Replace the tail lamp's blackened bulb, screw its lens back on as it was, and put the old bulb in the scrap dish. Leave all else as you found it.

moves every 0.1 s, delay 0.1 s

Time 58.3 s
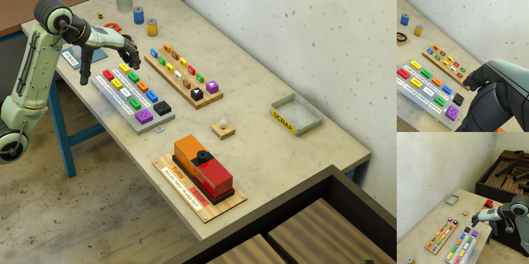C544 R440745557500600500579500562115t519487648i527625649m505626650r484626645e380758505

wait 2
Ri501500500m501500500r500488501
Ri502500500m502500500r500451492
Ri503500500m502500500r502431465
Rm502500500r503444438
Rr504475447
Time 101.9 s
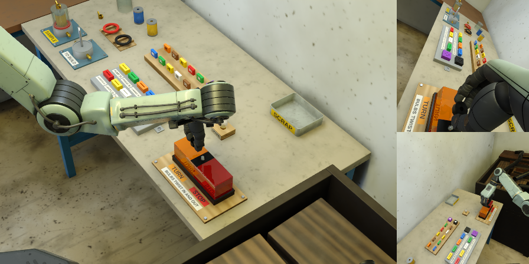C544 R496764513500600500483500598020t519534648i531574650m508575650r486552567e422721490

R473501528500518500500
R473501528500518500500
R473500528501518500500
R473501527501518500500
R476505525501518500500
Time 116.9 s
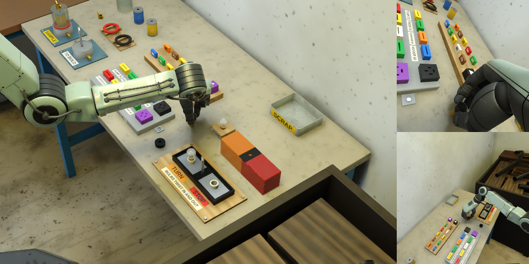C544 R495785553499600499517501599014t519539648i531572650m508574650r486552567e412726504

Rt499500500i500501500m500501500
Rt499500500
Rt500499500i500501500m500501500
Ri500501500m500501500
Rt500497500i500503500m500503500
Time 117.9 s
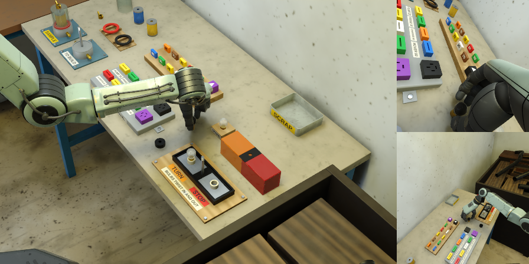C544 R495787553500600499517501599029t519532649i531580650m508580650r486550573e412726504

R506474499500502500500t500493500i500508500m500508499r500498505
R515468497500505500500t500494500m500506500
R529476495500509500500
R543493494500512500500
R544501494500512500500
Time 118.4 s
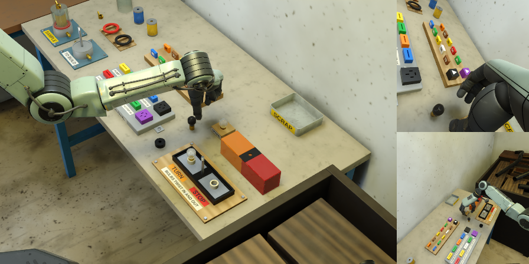C544 R505774552500600499527500596043t519525649i531588650m508588650r487548579e416723504

R535501495500510500500
R520500497500506499500
R506500498500503499500
hold
hold
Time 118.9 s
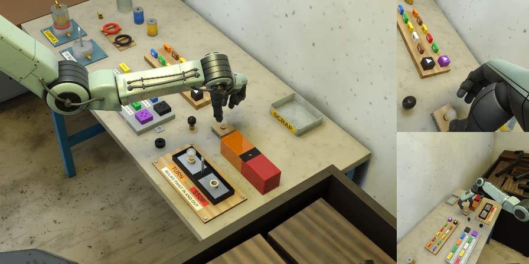C544 R518775550499600500539501592043t519525649i531588650m508588650r487548580e426716504

hold
hold
R501508501t500503500i500498500m500497500
R501515501t500505500i500496500m500495500
R500517500i500496500
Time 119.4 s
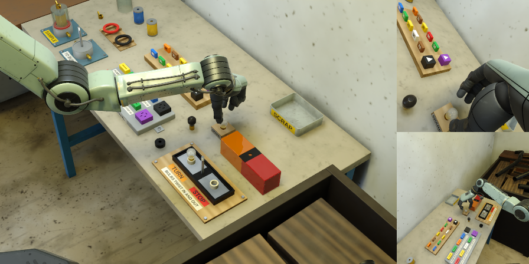C544 R518778550500600500539501592038t519527649i531586650m508585650r487548580e427716505

R500515500t500501500i500501500m500499500
R500514500t500505499i500498500m500498499r500501499
R500512500t500501500i500499500m500499500r500501500
R500507500t500503500i500495500m500495500
R500502500t500505500i500493500m500492500r500500501
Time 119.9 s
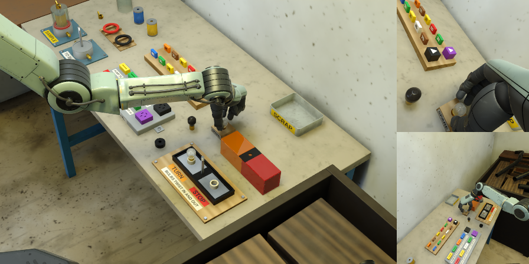C544 R518785550500600500539501592032t519531648i531583650m508582650r487549579e427716505

Rt500509500i500491500m500490500
Rt500510500i500490500m500495500
Rt500502500i500495500
Ri500500499
Rt501507497i499498498m500495498r500500498
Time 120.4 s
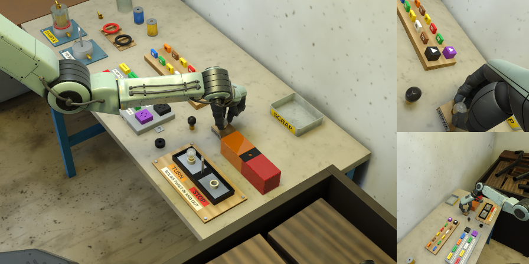C544 R518785550500600500539500592017t519537649i531574650m508574650r487549580e427716505

Rt502515495i499495498m500493497r500500496
R500499500t502518494i499492498m499491496
R500492500t502516495r500500496
R500483500r500500497
R499472500r500500497
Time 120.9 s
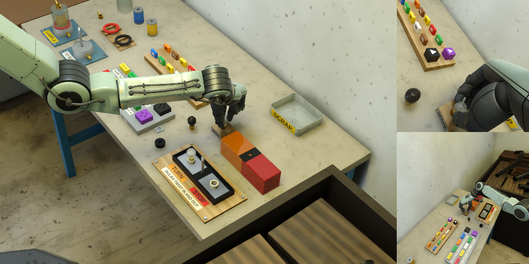C544 R518783550500600500539500592014t520539648i531573650m508573649r487549575e427716505

R499464498m500492497r500501497
R498460489500498500500
R497461477500496500500r500501497
R496475463500493501500
R495490452500491501500r500501497
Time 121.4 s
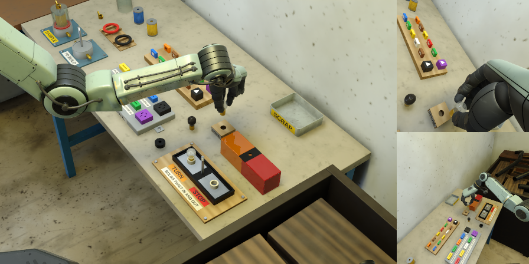C544 R517763543501600500535500594014t520539648i531573650m508572649r487550570e426717502

R494497447500490501500
R493499447500490501500
R493499447500490501500
R493500447500490501500
R494502447499490501500
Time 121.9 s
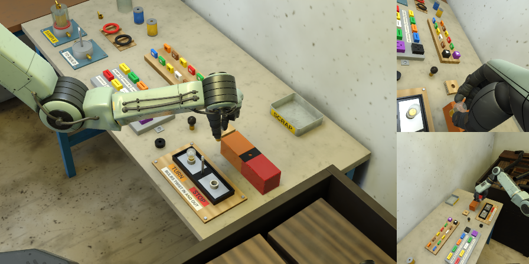C544 R513762511501600500515499599014t520539648i531573650m508572649r487551568e428716488

R494507451499490501500
R496522465500493500500
R498536482
R499534494
R500523499
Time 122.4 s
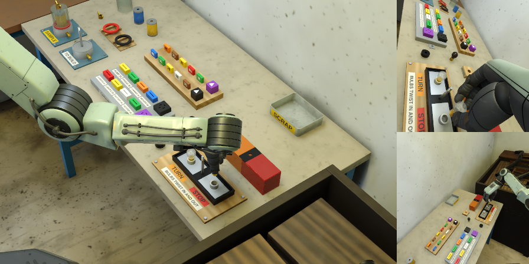C544 R511773496500600501505499600014t520539648i531573650m508572649r487551568e430714481

R500511500
hold
hold
hold
R499502500
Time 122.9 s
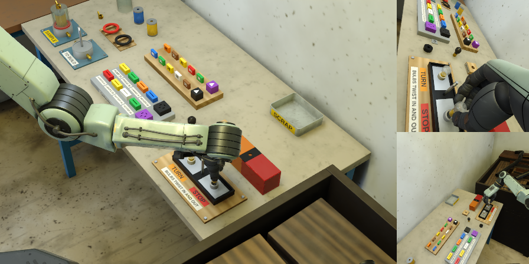C544 R511777496500600500505500600014t520539648i531573650m508572649r487551568e430713481

R499505500
R499507499t501515495i498492497r500501500
R500507499
R500507500
R500507501
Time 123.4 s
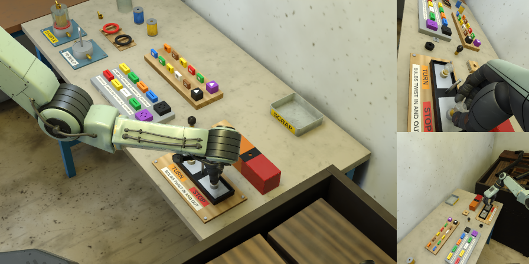C544 R510781495500600500505500600014t520539648i531573649m508572649r487552568e430713481

hold
R500501500
hold
hold
R500501501500515500500t502522493i498490497m500491496
R500501501500530500500t502524492
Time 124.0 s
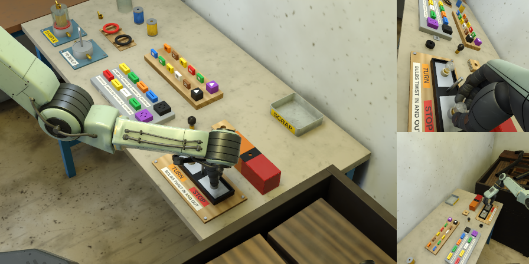C544 R511782495500600500508500600014t520538648i530572649m508571649r487552568e430713480

R499501501500535500500
R499501501500537500500
R500501501500537500500
R500501501500536500500
R500501501500534499500
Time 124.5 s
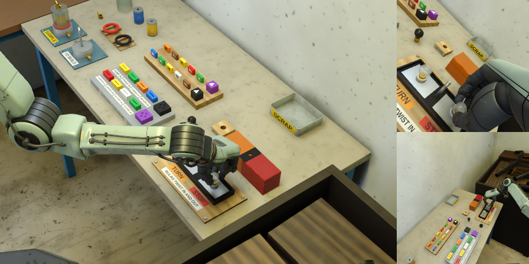C544 R510782495500600500569500572014t519539648i530572649m508572649r487552568e411727485

R500501501500533499500
R500501501500532500500
R500500501500530500500
R500500501500529499500
R500500500499529499500
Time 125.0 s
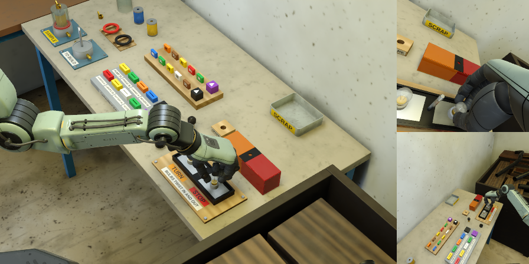C544 R510782496500600501598500520014t518539648i530572649m508572649r487552568e397732490

R500500500499529500500
R501500500500528500500t505523492m499489495
R501500500500528500500
R500500499500523500500
R500500499500512500500t508523492m500488495
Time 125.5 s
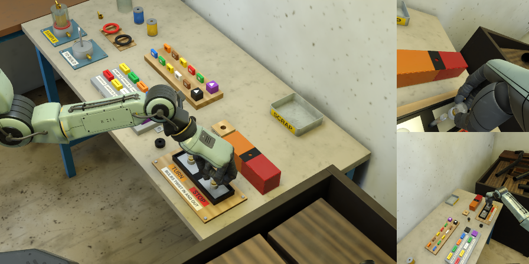C544 R510782496501600500593500464013t514539647i530571649m508573649r487552568e395733496

hold
Rt511523492
hold
R500499499
R500497499
R500495499
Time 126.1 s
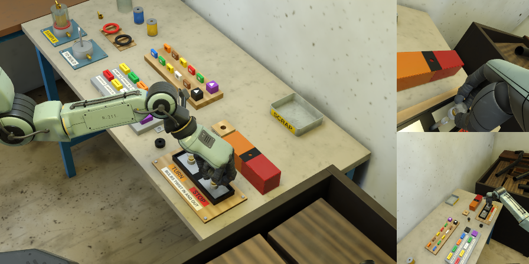C544 R510782496501600500592500462013t515539648i530571649m509573649r487552568e395733496

Rt511524492i498490497
hold
hold
hold
R501497500500501500500t506513497i499494498m499494498
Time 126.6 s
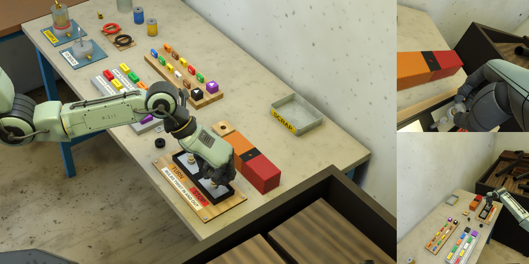C544 R510781495500600500592500462013t517539648i531572650m509572649r487552568e395733496

R501498500t500501500i500499500m500499500
R500499501t500500499i500501500m500501500
R500500501t500500499
R500502501i500501500m500502500
R500501500m500501500
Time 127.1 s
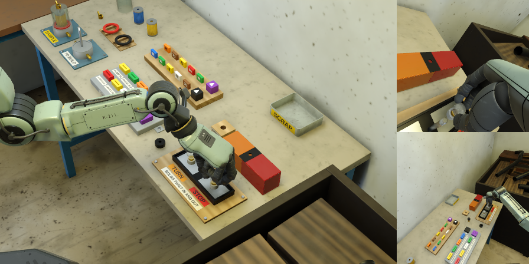C544 R510781495501600500592500461017t516536648i531573650m508573649r487552568e395733496

R499491500t501498500i500504500m500504500
R499481500500498500500t502494500i500507500m500508500r500498504
R500476500500492500500t502490501i500510500m500511500r500497507
R500475500500486501500t502489500i500511500m500511500r500497508
R503478502499483501500t501489500i500512500m500511500r500499507
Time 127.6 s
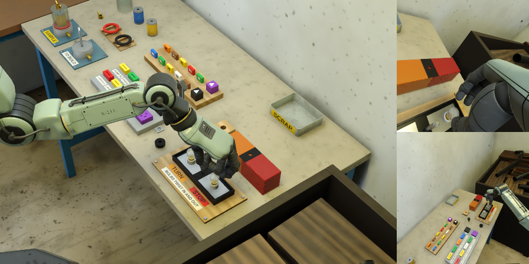C544 R510771496500600500596500472038t518527648i531584650m508585649r487549575e396733495

R506483505500483500500t501489500i500511500m500511500
R510491508500483500500t501489500i500511500m500511500r500500503
R514498511500483500500t501489500i500511500m500510500
R517503513500483500500t500491500i500509500m500509500
R518505515501483500500
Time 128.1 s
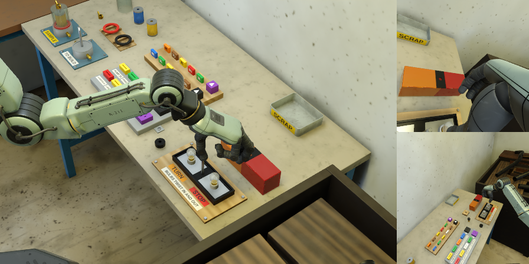C544 R516767500500600499600500502070t520511648i531601650m508601649r487548580e401731494

R519506515501483500500
R519506515500483500500
R519506515500483500500
R519507516501483500500
R519507516501483499500
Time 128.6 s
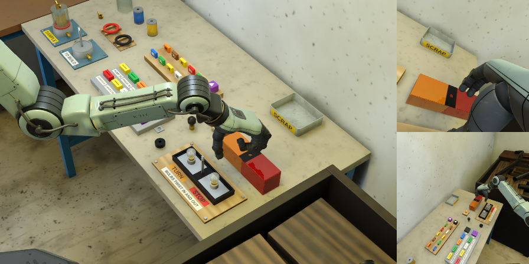C544 R527771509499600500592501538077t519508648i531604650m508605649r487548580e416724493

R519506515500484499500
R515505512500487500500
R510503509501490500500
R505501504
hold
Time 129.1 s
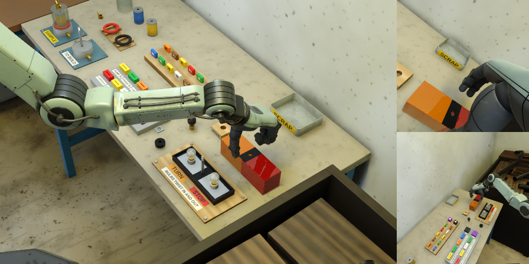C544 R535773515500600500582500558077t519508648i531604650m508605649r487548580e426717493

hold
hold
R500509501t500503500i500498500m500498500
R500518501t500505500m500499500
R499520501t501509500i500496500m500497500r500500498
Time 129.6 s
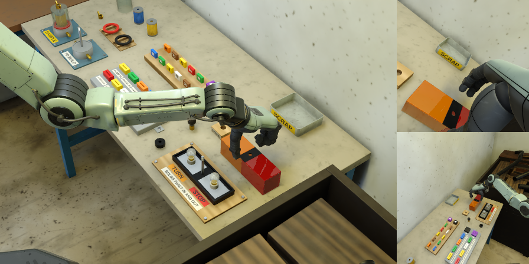C544 R535777515500600500582500557073t519510648i531603650m508604649r487548580e427717493

R500517500t500502500r500501500
R500515500t500502500m500499500r500500501
R500513500t500506500i500496500m500497500r500500499
R499508500t500503500r500499500
Rt500504500i500494500m500494500
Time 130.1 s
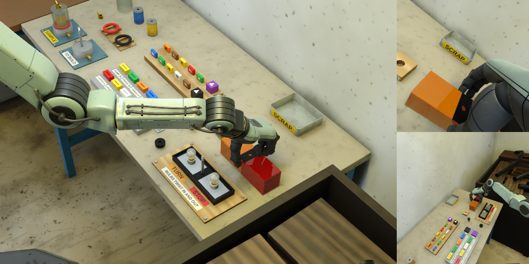C544 R535785515500600500582500557061t520518648i531597650m508600649r487548579e427716493

R500500500t500498500i500493500m500492500r500500501
Ri500490500m500490500
Ri500495500m500490500
Ri500501500m500496500
Rt500503500i500499500m500501500
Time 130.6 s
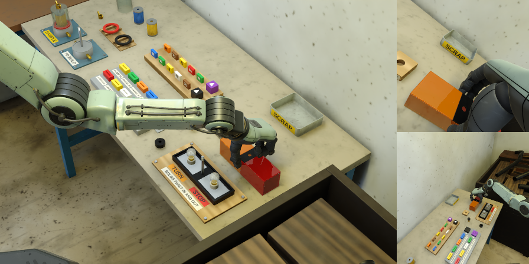C544 R535785515500600500582500557055t520515648i531590650m508588650r487548580e427716493

Rt500509500i499496500m500500499r500500498
R500498500t500513499i499493499m500496499r500500496
R500489500t501513499i499493499m500494499
R500478500t501513499i499492499m500492499r500500496
R500465500r500500497
R498455500r500500497
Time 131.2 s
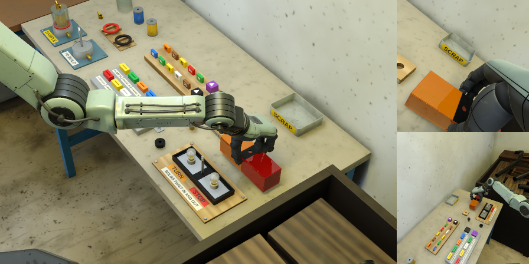C544 R535778515500600500582500557051t519518649i530588650m509588650r487548575e426717493

R494451499t501514498r500501497
R487454497
R472468492m499494498r500501497
R459482488
R452492487r500501497
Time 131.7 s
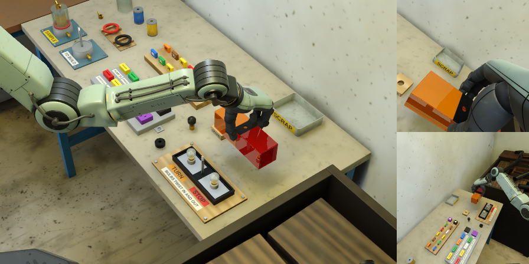C544 R525757513501600500582499557051t519518649i530588650m508588650r487549570e418723492

R452499487
R458512489
R468524491r500502499
R482533495
R494537498
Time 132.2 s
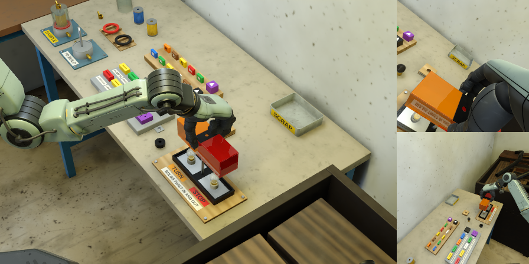C544 R504762507501600500582499557051t519518649i530588650m508588650r487552567e399732491

R499532499
R500524500
R500512500
hold
R500499500
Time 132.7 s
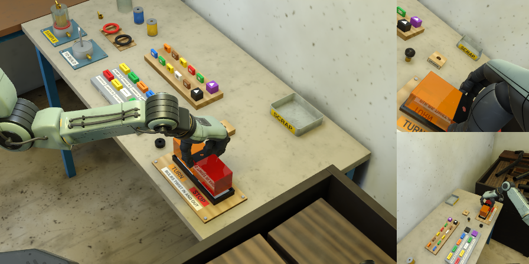C544 R503775506500600500582500557051t519518649i530588650m508588650r487552567e397733491

hold
hold
R500502501
R501504502
R501506502
R500507501
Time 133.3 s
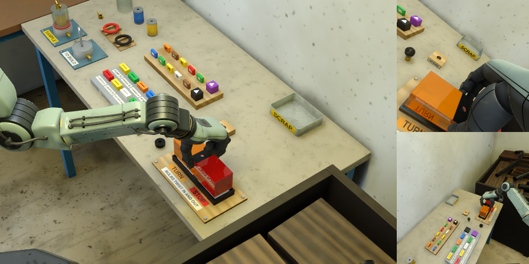C544 R504777507500600500582500557051t519518649i530588650m508588650r487552567e397733491

R500508500
R500507500
R499504500
hold
hold
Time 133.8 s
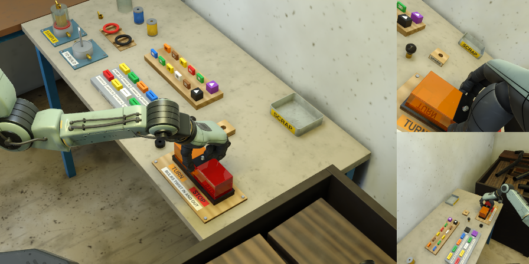C544 R503780507500600500582500557051t519518649i530588650m508588650r487552567e396733491

hold
Rt500507499i500496499m500497499
Rt500501500i500500501m500499500
Rt500499500i500501500m500501500
R500501500500499500500i500501500
Rm500501500
R501498500t500499500i500501500m500502500
R500488500t500495500i500505500m500505500r500500501
R499477501t500502500i500498499m501500500r500496513
